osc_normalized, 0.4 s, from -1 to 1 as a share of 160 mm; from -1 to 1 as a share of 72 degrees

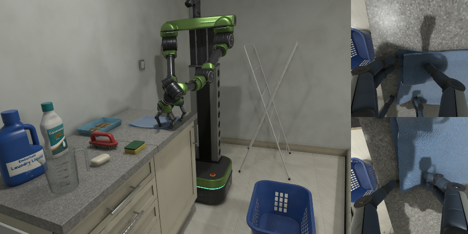R 568 21 890, 10 -11 -99, -3 -99 10, 58, tips 0 -37 145, 12 38 147, -12 38 147. L 704 16 889, -9 -6 -99, 2 -100 6, 60, tips 0 40 146, 12 -38 146, -12 -38 147. Camera 1941 679 1372, -86 -41 -30, -41 91 -7

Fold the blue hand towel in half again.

[0.003, -0.014, 0.022, -0.014, 0.000, 0.000, 0.40, 0.000, 0.051, -0.001, 0.000, -0.052, 0.005, 0.000, -0.041, -0.001, 0.005, -0.017, 0.015, -0.006, 0.001, -0.005, 0.38, 0.000, -0.042, 0.000, 0.000, 0.031, -0.006, 0.000, 0.048, 0.002]
